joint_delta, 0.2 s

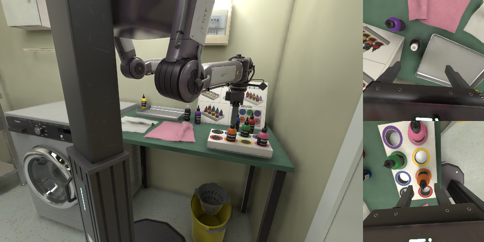R joints -17 -3 2 115 -14 -99 79, 364 -208 138, 0 1 -100, -93 -37 0, 49. L joints 16 -1 0 85 -13 -100 50, 538 210 163, 3 2 -100, -61 79 0, 104. Torso joints 926. Base. Camera -282 -457 343, 73 60 -32, 65 -76 4

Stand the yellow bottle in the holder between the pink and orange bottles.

R508485511519475469508500 L491525556504490515466466 T501 B500500500
